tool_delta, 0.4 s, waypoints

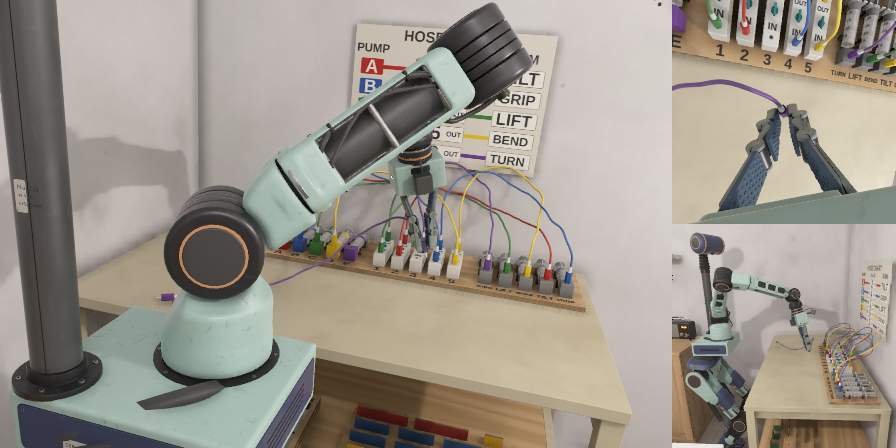R 201 364 1071, 23 95 22, 96 -26 13, 13. Camera 1295, 2 31 95, 100 -7 0

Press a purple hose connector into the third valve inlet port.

R571513521506529539487
